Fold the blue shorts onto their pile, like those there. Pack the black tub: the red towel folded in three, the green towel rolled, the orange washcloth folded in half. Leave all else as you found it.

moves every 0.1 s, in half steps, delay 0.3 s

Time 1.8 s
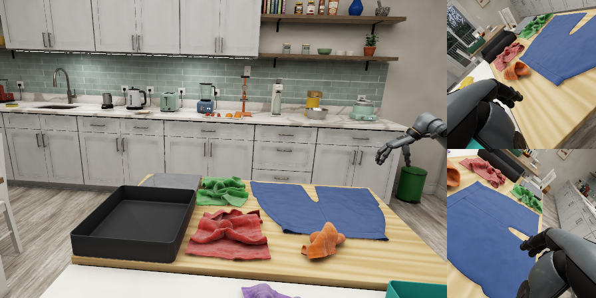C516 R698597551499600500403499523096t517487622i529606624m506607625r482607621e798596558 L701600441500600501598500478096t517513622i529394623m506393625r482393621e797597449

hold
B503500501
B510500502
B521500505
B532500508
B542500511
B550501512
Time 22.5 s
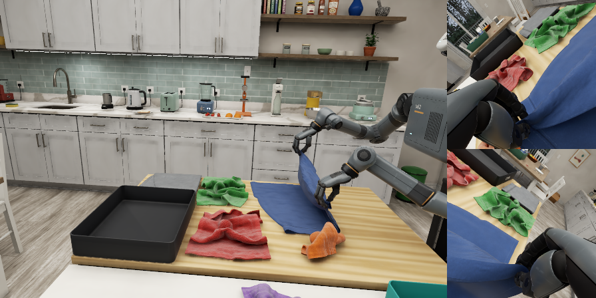C516 R606602596501600500400501509000t516545621i525559624m506559624r487554621e712581620 L604621493500600499600500492002t518457621i525439624m506439624r487443621e696606444

hold
L500500500
hold
hold
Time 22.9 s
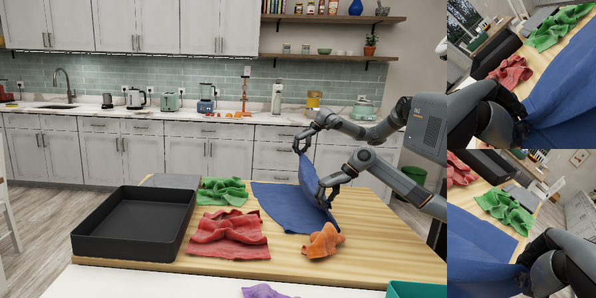C516 R605602596500600500400500509000t516545621i525559624m506559624r487554621e711583620 L604622493500600499600500492002t518457621i525439624m506439624r487443621e696608444

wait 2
R500502500
R487506502501500498500 L493502500e489502496
R473510503 L484504500501500498500e477500489
R459516504499500497500 L475506499e466494483
R450520503499498497500 L469508501500500496500e467492490
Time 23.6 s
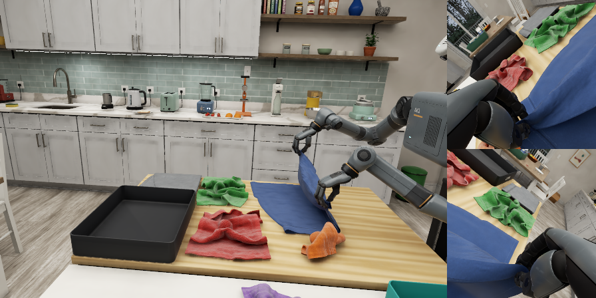C516 R604603596501600500400501509000t516545621i525559624m506559624r487554621e710583620 L604622493500600499600500492002t518457621i525439624m506439624r487443621e695609444

R450524503499498497500 L471510502e469494501
R451526504499500497500 L473510503499500497500
R453526505500500496500 L474510501499500497500
R453526505 L474510501500500496500
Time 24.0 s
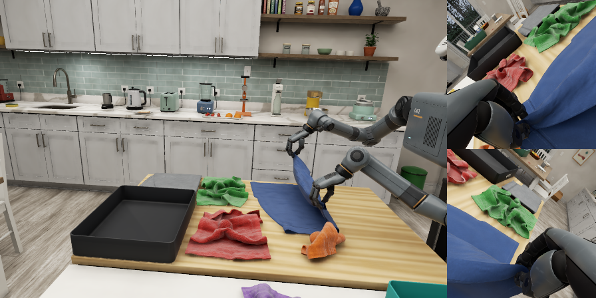C516 R595607597503600500400503508000t516545621i525559624m506559624r487554621e701584619 L598624493503600500600497491002t518457621i525439624m506439624r487443621e688607442

R454528503501500498500 L474514501
R454530503499500497500 L476514502500500496500
R456532504499500497500 L477514500
R459534504500500496500 L478516501499500497500r500501500
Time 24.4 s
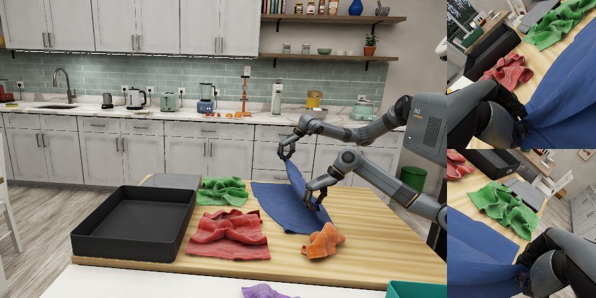C516 R585613598506600500401506508000t516545621i525559624m506559624r487554621e692584616 L593626494506600500599494491002t518457621i525439624m506439624r487443621e683607444

R459534504 L478518501500500496500
R459536504501500498500 L478518501500500496500
R459538504499500497500 L479522500500500496500e479490492
R461540503500500496500 L481522501499500497500e477490491
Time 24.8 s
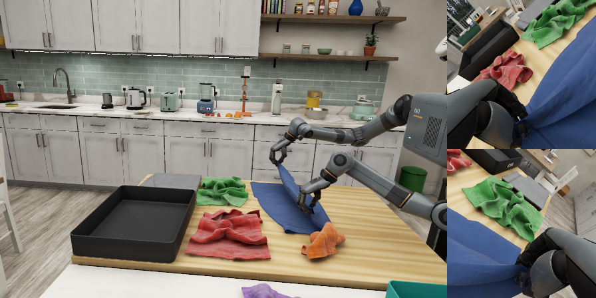C516 R575620598510600499401510508000t516545621i525559624m506559624r487554621e683584612 L588630494509600499599491491002t518457621i525439624m506439624r487444621e679606445

R463540504500502496500 L481522501499500497500
R466544503 L481522501500500496500
R467544504499500497500 L481524501500500496500e479490497
R470544503500500496500 L483526502500500496500e478490494
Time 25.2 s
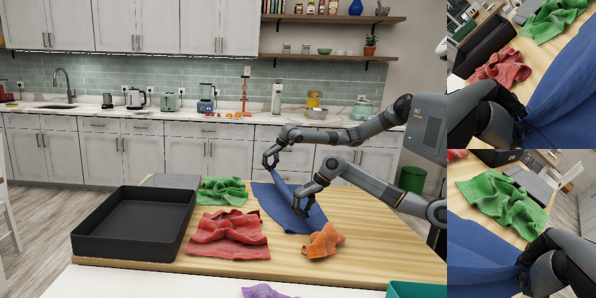C516 R567629599513599499401513508000t516545621i525559624m506559624r487554621e674583607 L584635495512599499599488491002t518457621i525439624m506439624r487444621e675604445

R473540503 L484526500499500497500
R480536502501500498500 L486522496499500497500
R486526504501500498500 L491516499499500497500
R490518501501500498500 L496510500
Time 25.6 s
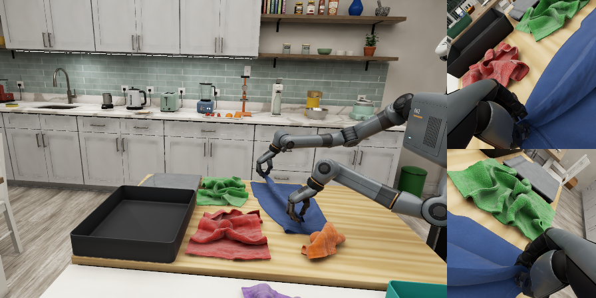C516 R560638600516599499402516508000t516545621i525559624m506559624r487554621e666581601 L580640495516599499598484491002t518457621i525439624m506439624r487444621e671602445

R496510502 L497504501
L498502499
hold
hold
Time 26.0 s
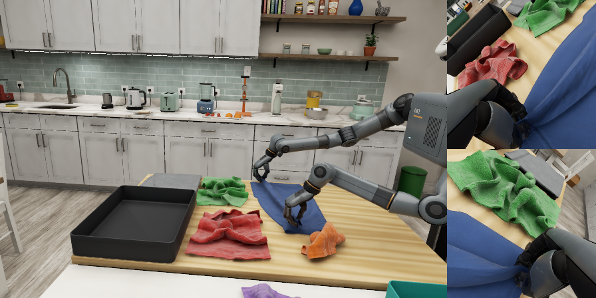C516 R558642600518598499402518508000t516545621i525559624m506559624r487554621e663580598 L579643495517599499598483491002t518457621i525439624m506439624r487444621e670602446

R500500500
Rt504521490i499483494m500492497 Lt502477489
R498500499t503516493i499486495m500493497 L498500499t502478490i499517494m500508497
R496500500499500502500t503513495i499488496m500494498 L496500500t502479490
R493500500t503508497i499491497m500496499r500502500 L496500500501500503500t501486494i499513496m500506498r500499500
R493502500500500504500t501498501i500497499m500499500r500505500 L495500501t499500499i500505498m500502499r500496500
R495502501t501487502i500505500m500505500r499508500 L493502500500500504500t499512502i500498500m500498500r499492500
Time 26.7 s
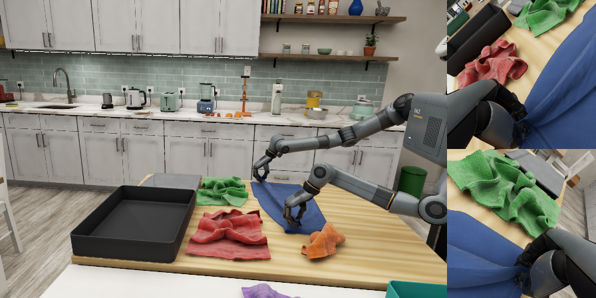C516 R558643600517598499402517508000t516544621i525558625m506559624r487554621e663580597 L578643495517599499598483491002t518457621i525439624m506439624r487444621e669601446

R495502501500500504500t501490502i500502500m500502500r500505500 L493500500t498511502i500499500m500499500r500495500
R493500500500500504500t501486501i501508500m500507500r499508500 L494500499500500504500t499516502i501493500m500493500r499492500
R493502500501500503500t500495500i500503500m500502500r500503500 L493500500t499507501i500497500m500497500r500497500
R493502500501500503500t500493500i501507500m500506500r499507500 L495502501501500503500t500508500i501493500m500493500r499493500
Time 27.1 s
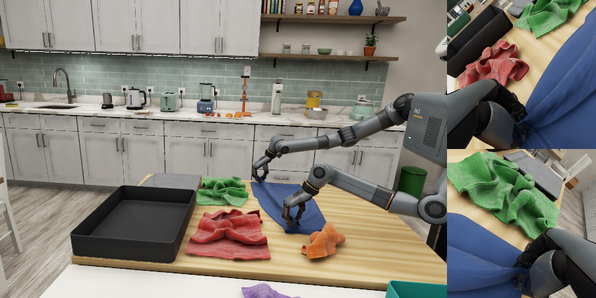C516 R556643600515599499401515508007t517537623i525560624m506561624r486560621e662580597 L577643495514599499599486491009t518464622i525438624m506438624r486439621e669601446

R493502500500500504500t500498500i500502500m500502500r500502500 L495502501501500503500t500502500i500498500m500498500r500497500
R493502500500500504500t500493500i501507500m500507500r499507500 L493502500500500504500t500506500i501493500m500493500r499493500
R493502500500500504500t500498500i500502500m500503500r500502500 L493502500t500502500i500498500m500498500r500498500
R494500499501500505500t500493500i501507500m500507500r499507500 L493500500501500503500t500507500i501493500m500493500r499493500
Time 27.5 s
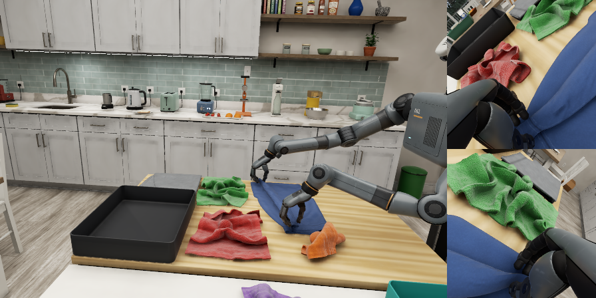C516 R555643600513599499401513508020t517528623i525565625m506565624r486565621e662580596 L575643495512599499599488492024t517474624i525433624m506433624r486433621e669601446

R494500499t500498500i500502500m500502500r500502500 L493500500501500503500t500502500i500498500m500498500r500498500
R494502499501500503500t500493500i501507500m500507500r499507500 L495500501500500504500t500507500i501493500m500493500r499493500
R494502499t500498500i500502500m500502500r500502500 L495500501t500502500i500498500m500498500r500498500
R496500500499500502500t500493500i501507500m500507500r499507500 L497502501501500503500t500506500i501494500m500494500r499494500
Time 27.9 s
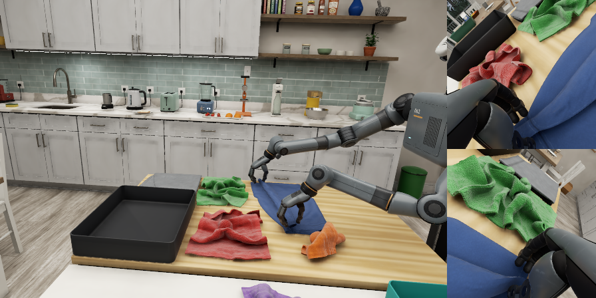C516 R553644600509600499401509508034t517522623i526572625m506572625r485572621e661580596 L573644495510600499599490492037t517480623i526426624m506426625r485426621e668601446

R497498501t500494500
R499500502501500503500r500505500 L500500500
Ri500502500m500502500
R500500500500500500500
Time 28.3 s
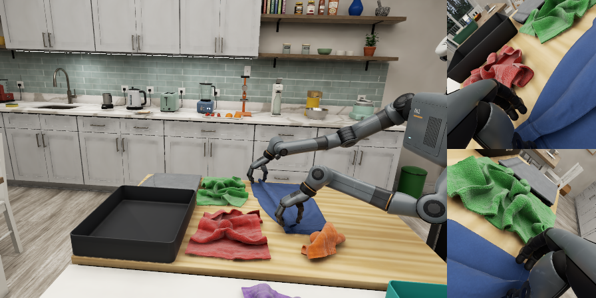C516 R551644600508600499401508508045t517517623i526578625m506578625r485578621e661580595 L572644496507600499599492491048t517485624i526421624m506421625r485421621e669601446

hold
hold
R501500498500500507500 L501502503500500507500
R503500495503500515500 L501502505502500517500
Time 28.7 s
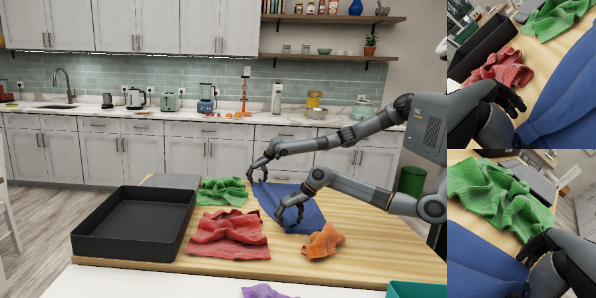C516 R551644601507600499401507508052t517513623i527581625m506581625r484581621e661580595 L572644496507600499599493492052t516487623i527419624m506419625r484419621e668601446

R504500493503500523500 L502502508503500523500
R501498491501500526500 L501500510503500527500
R501500491501500526500 L499502513501500526500
R500502488502500524500 L496504514501500526500
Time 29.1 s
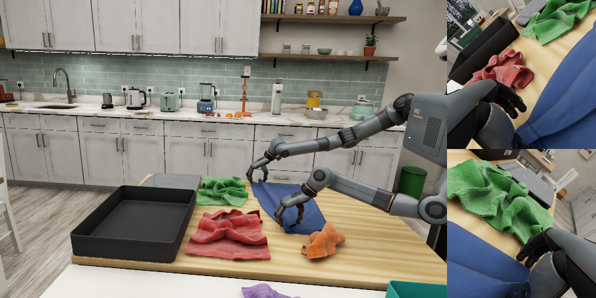C516 R551644600500600500400500508052t517513623i527581625m506581625r484581621e666584597 L572644496500600500600500492052t516487623i527419624m506419625r484419621e672603445

R496502486502500524500 L493502517502500524500
R492500486502500524500 L489500519503500523500
R487498486503500523500 L482498519503500523500
R483498485501500522500 L474498520503502523500e490496501
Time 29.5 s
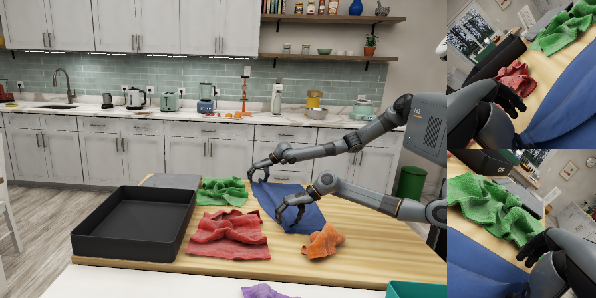C516 R551644598481598502402481508052t517513623i527581625m506581625r484581621e673590597 L571645499481598501598519492052t516487623i527419624m506419625r484419621e677605445

R479498488501500519500 L469496521502500520500e474490497
R478496487502500517500 L467496520502500517500e473488503
R475494488503500515500 L467496520501500514500e471488506
R476498490500500512500 L467496518502500513500e466484503
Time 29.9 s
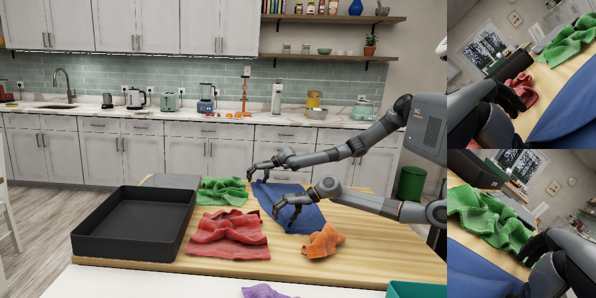C516 R547643595465594503407465508052t517513623i527581625m506581625r484581621e675594592 L566644504465594503593535492052t516487623i527419624m506419625r484419621e675604446

R474498494501500510500 L461496514501500510500e464484509
R471498494501500510500 L459496515501500510500e467484518
R471498494499500509500 L459496515500502507500e465482516
R473498495500500507500t500501501 L463496511500500507500e463478508
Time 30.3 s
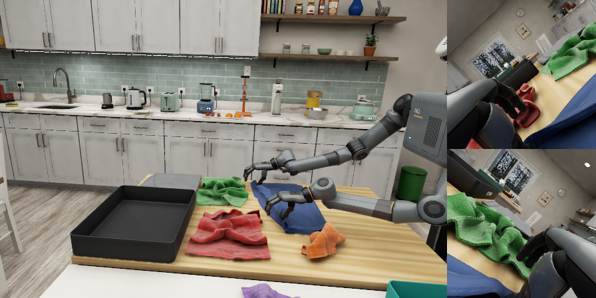C516 R542642593456590504410456507053t517512623i527581625m506581625r484581621e671594585 L558643508456590503589544493052t516487623i527419624m506419625r484419621e668601448

R479496497 L472494509e471482506
R483494497501502503500 L481492505501500503500
R488488500t500501500 L489488503
R495486501500500500500 L496482500
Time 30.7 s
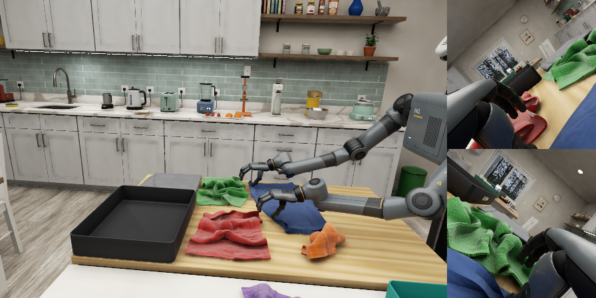C516 R536642592451587504413451507053t517512623i527581625m506581625r484581621e666592580 L551642511451587504587549493052t516487623i527419624m506419625r484419621e663598450

R496478502 L498474499499500497500
R496474502499500497500 L500470500
R496470500499500495500 L500462500500500496500
R496466500500500493500 L499460497500500493500
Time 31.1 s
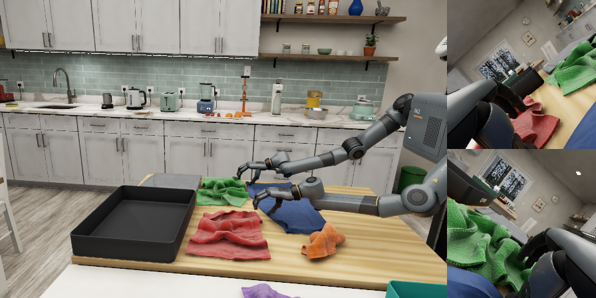C516 R533639592451587504413451508052t517513624i527581625m506581625r484581621e664590580 L548639511451587504587550493052t516487623i527419624m506419625r484419621e660596450

R496466500500500493500e497484533 L499460495498500492500
R496470500500500493500 L500464496500500493500e496496500
R497476501499500495500 L500470496500500493500
R500484500500500496500 L501480498
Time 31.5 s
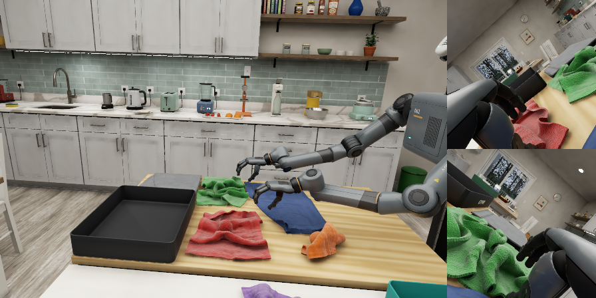C516 R532633592454589504412454508052t517513624i527581625m506581625r484581621e664588586 L548631511454589504588546492052t516487623i527419624m506419625r484419621e659596449

R500492500 L499488497
hold
hold
hold
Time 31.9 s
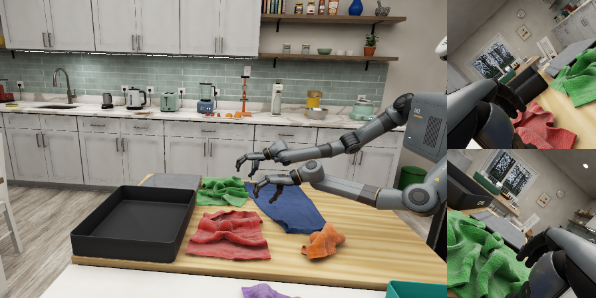C516 R532628592458591504410458508052t517513624i527581625m506581625r484581621e663586589 L548626510458591504590542492052t516487623i527419624m506419625r484419621e659595449

R502498501
R502490501e500490504 L500492500e499492502
R500476500e500474504 L500476500e499476502
R500460500e499460502 L502460501e500462500
R502448501e501456503 L502448501e498456499
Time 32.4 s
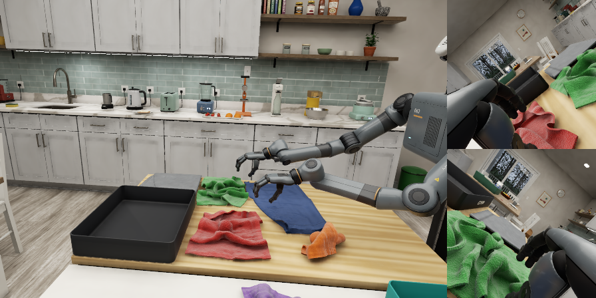C516 R532628592458591504410458508052t517513624i527581625m506581625r484581621e663586589 L548626510458591504590542492052t516487623i527419624m506419625r484419621e659594449

R502446501e501456503 L501448498e498456499
R500452500e499456502 L500452500e500456500
R500456500e500456500 L500454500e500456500
R500458500e500456500 L500456500e499456502
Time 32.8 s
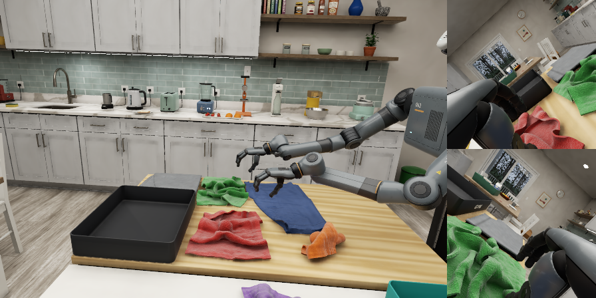C516 R532619592458591504410458508052t517513624i527581625m506581625r484581621e663577590 L548616510458591504590543492052t516487623i527419624m506419625r484419621e658586448

R500458500e500456500 L500458500e500456500
R500466500e498458496 L502466501e501458503
R500480500e499470495 L500480500e501470503
Re500488496
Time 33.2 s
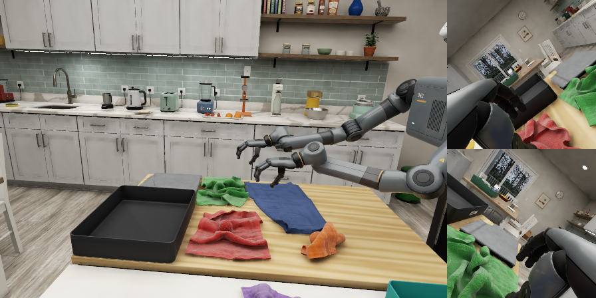C516 R532609592458591504410458508052t517513624i527581625m506581625r484581621e663567590 L547607510458591504590542492052t516487623i527419624m506419625r484419621e658576448

hold
L500500500
hold
Rt500499500i500501500m500501500r500501500
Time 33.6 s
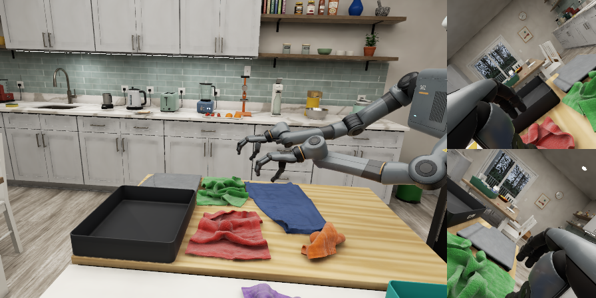C516 R532606592458591504410458508052t517513624i527581625m506581625r484581621e663563589 L548603510458590504590543492052t516487623i527419624m506419625r484419621e659572449

R511496493499500497500t500498500i500502500m500502500r500502500 L509498496499500497500t500502500i500498500m500498500r500499500
R529494482499500495500t500499500i500501500m500501500r500501500 L520496489499500495500t501500500i500500501m500501500r500500499
R548492473500500493500t500496500i500504500m500503500r500504500 L533494482501500491500t500504500i500496500m500496500r500496500
R564488466499498490500t500499500i500501500m500501500r500501500 L545492478500500488500t500501500i500501500m500499500r500499500
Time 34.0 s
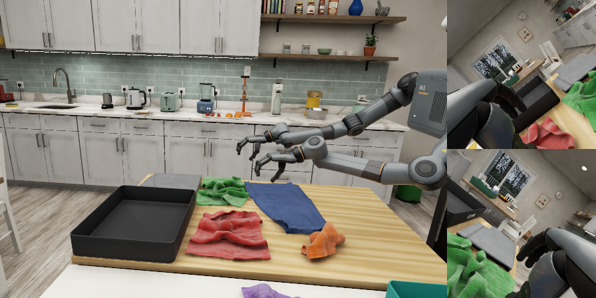C516 R532606592458591504410458508052t517513624i527581625m506582625r484582621e664564589 L548603510458591504590542492052t516487623i527419624m506419625r484419621e659573448

R572486461498498487500t500494500i500505500m500505500r500505500 L552488475500500488500t500506500i500495500m500494500r500495500
R572488461498500487500t500499500i500501500m500501500r500501500 L552490475498500487500t500501500i500499500m500499500r500500499
R570488460498500487500t500494500i501506500m500506500r500505500 L550492474498500487500t500505500i501494500m500495500r500495500
R570488460499500486500t500498500i500501500m500501500r500501500 L550492474498500487500t500502500i500499500m500499500r500499500e523506469
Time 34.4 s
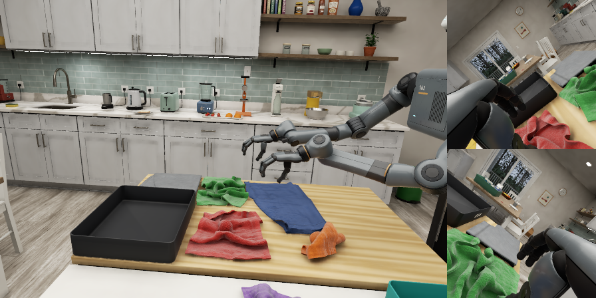C516 R543604586464593503407463508057t517510624i527584625m506584625r484584621e674569594 L556602506464593503593536492057t517490624i527417625m506416625r484416621e664575443

R570488460499500486500t500493499i501506500m500506500r499506500 L550492474498498487500t500506500i501495500m500495500r499494500e523504469
R572488461498500487500t500497500i500501500m500502500r500502500 L551490476498500487500t500503500i500498500m500499500r500499500
R572488461498498487500t500493500i501506500m500507500r499507500 L552490475498500487500t500505500i501495500m500495500r499494500
R570490460499498486500t500497500i500502500m500501500r500501500 L552492475498500487500t500504500m500498500r500498500
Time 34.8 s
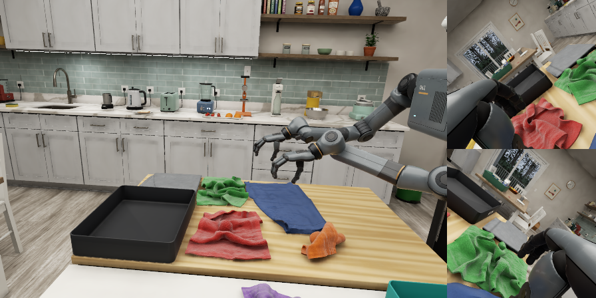C516 R559601577472596502404472509066t517506624i527588625m506588625r484588621e684573597 L567600500472596503596528492065t517494624i527413625m506412625r484413621e669577436

R570490460501500487500t500495500i501506500m500505500r500505500 L549492475498500487500t500505500i501494500m500494500r499494500
R570488460500500488500i500503500m500502500r500502500 L547492474499500486500t500504500m500498500r500497500
R570488460498500487500t500494500i501507500m500507500r499507500 L550492474499500486500t500505500i500495500m500494500r499494500
R571488458499500486500i500504500m500502500r500503500 L550490474500500488500t500505500i500496500m500498500r500497500
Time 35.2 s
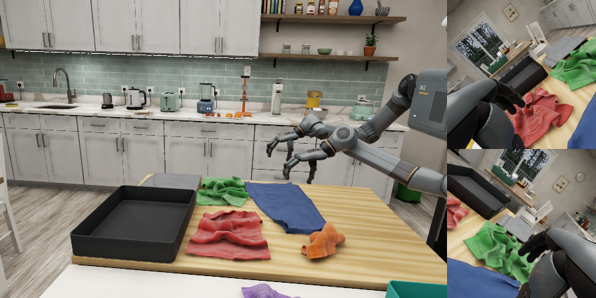C516 R574599569481598501402481508077t516499624i528593625m506593625r483593621e691576597 L578598495481598501598519491075t516499624i528408625m506408625r483408621e675578431

R573488459499500486500t501495499i500505500m500507500r499506499e522506499 L550490474498498487500t500505500i500495500m500493500r499494500
R570488460498500487500t501499500m500503500r500502500 L550492474498498487500t501504500i500496500m500497500r500496500
R565490464498500487500t500495499i500504499m500507500r499507500 L545492478498500487500t501504499i500496499m500493500r499494500e519498479
R557492466500498488500t500499500i500501500m500501500r500502500 L542492480499500490500t501500500m500498500r500497500e517498480
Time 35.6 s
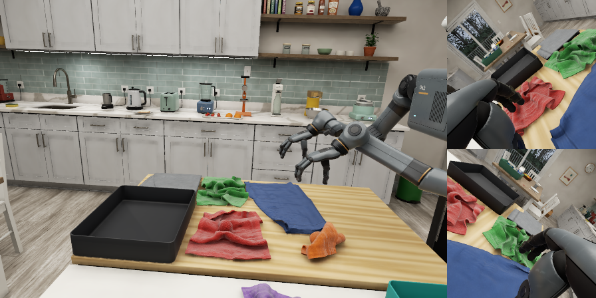C516 R590597560489599501401489508090t516493624i528600625m506598625r483599621e698578596 L589596489490599501599510491088t516506624i528401625m506403625r483402621e681579427

R546494473499498490500t500496499i500503499m500505500r500504500 L533494482499500490500t500504499i500497499m500494500r500495500
R534494481500500493500 L523496488
R520496489r500503500 L513498494
R507500495499500497500 L505500499499500497500i500498499
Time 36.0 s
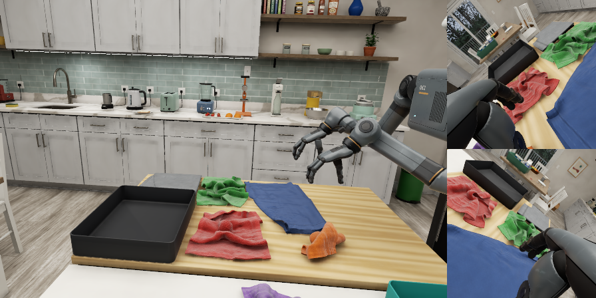C516 R603595553497600500400497508096t517490623i529604624m506604625r482604621e702580595 L599595484498600500600502492095t517509623i529399625m506397625r482396621e685579423

hold
hold
hold
B499500498
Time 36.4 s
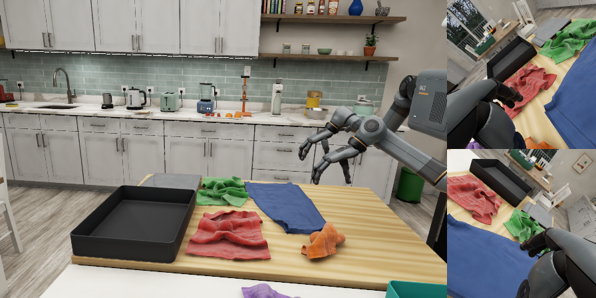C516 R607594550500600499400500508096t517487622i529606624m506607625r482607621e702580594 L601594483500600500600500492096t517513622i529396624m506393625r482393621e686579423

B497500494
B494500486
B490500478
R503498502 B487500470
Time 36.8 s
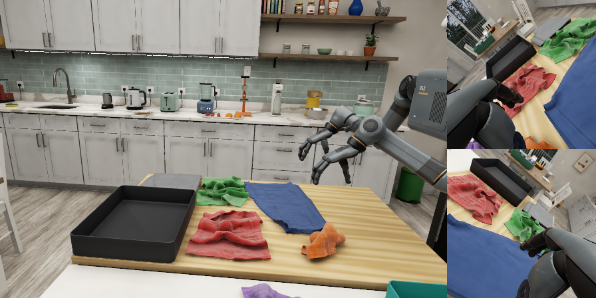C516 R607594551500600499400500508096t517487622i529606624m506607625r482607621e703580594 L601594483501600500600499491096t517513622i529398625m506393625r482393621e686579423

B484501464
R503498502 B481501458
R501500503 L502500501 B478501453
R502500501 B475501448
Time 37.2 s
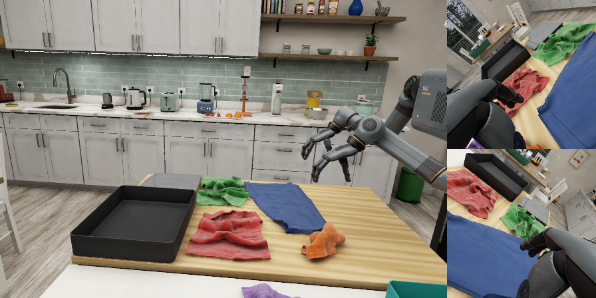C516 R614594557500600499401500514096t517487622i529606624m506607625r482607621e711580595 L604594490501600500599499486096t517513622i529398625m506393625r482393621e685579425

L502498501 B473501442
L502498501 B471502436
B469502431
B466502428
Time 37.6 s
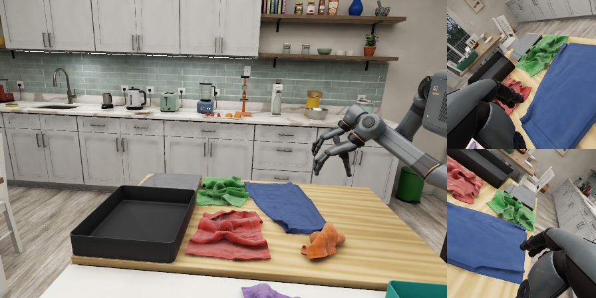C516 R633594573500600499404500529096t517487622i529606624m506607625r482607621e740580595 L613594508501600500596499471096t517513622i529398625m506393625r482393621e683579432

B465503426
R503498499 B464503421
B462503418
B461503418
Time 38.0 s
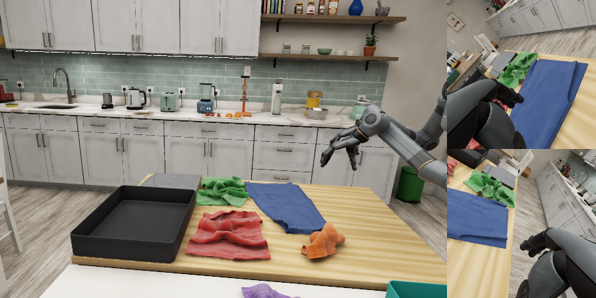C516 R662594588500600499412500548096t517487622i529606623m506607625r482607621e772580587 L629594529501600499588499452096t517513622i529398625m506393625r482393621e682579440

B461503416
L501500498 B461504415
B460504415
L500500500 B460504416
